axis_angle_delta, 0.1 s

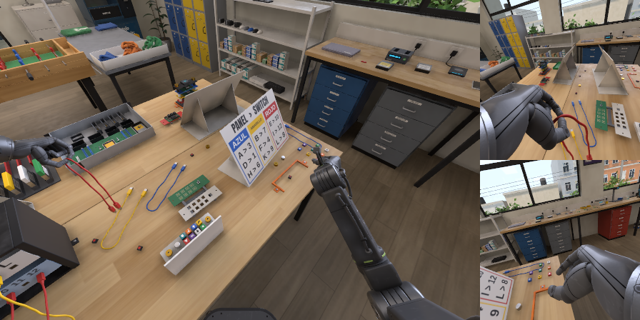R 589 -284 235, 75 21 -62, 27 -96 0, 12, tips 13 22 104, 13 56 105, 6 36 62, -8 34 55, -18 33 50. L 496 492 330, -5 -52 -85, -100 8 1, 0, tips 15 -30 90, 16 -44 92, 6 -38 53, -9 -36 47, -18 -35 43. Base. Head 0 48. Camera 132 2 743, 67 0 -75, 0 -100 0

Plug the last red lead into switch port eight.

right position: -3.7 1.6 1.3; rotation: -0.20 0.52 0.83 7.8; gripper: 1.1; thumb: 0.0 0.0 0.0; index: 0.0 0.1 0.0; middle: 0.0 0.0 0.0; ring: 0.0 0.0 0.0; little: -0.1 0.0 -0.1
left position: 3.8 -2.9 1.3; rotation: -0.84 0.03 0.54 1.8; gripper: 0.0; thumb: 0.1 -0.7 -0.3; index: 0.1 0.7 -0.3; middle: 0.0 0.0 0.1; ring: 0.0 0.0 0.0; little: 0.0 0.0 0.0
base: 0.0 0.0 0.0
